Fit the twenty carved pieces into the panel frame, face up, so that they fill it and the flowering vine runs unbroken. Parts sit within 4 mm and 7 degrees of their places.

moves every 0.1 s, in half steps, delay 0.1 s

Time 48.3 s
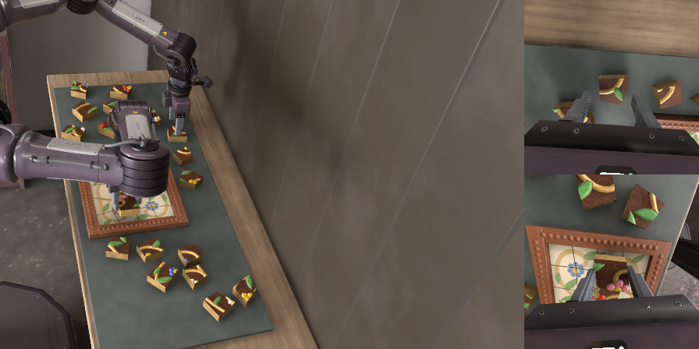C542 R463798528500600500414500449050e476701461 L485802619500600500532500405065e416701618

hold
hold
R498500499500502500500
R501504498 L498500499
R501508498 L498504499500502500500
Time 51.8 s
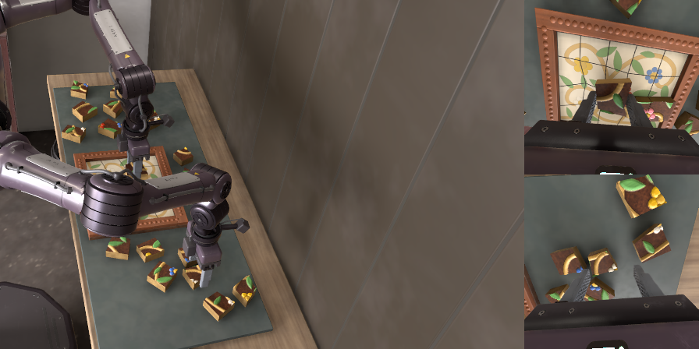C542 R515798479500600500545500411070e467696431 L461795554500600501540501408048e422696609

R547516453498454499500e511522518 L453504382498494499500e535502421
R526510478499474497500e508518514 L460510407e527496423
R507504492499490497500 L469514432500498500500e519502442
R497500501498496499500 L482512462500498500500e512510463
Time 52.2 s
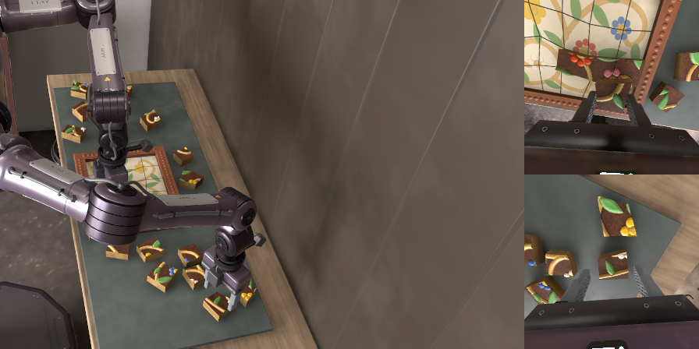C542 R527802467500600500573500431070e468700432 L452796529500600501543500410048e429696592

L491506483e505508482
R498498503500500500500
hold
hold
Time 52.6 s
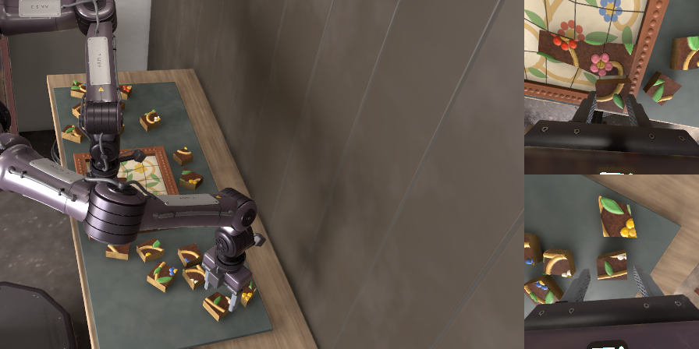C542 R527802467500600500574500433070e468700433 L450798523500600501544501410048e431697587

hold
R496498500
L497500501
R495498502 L498500503
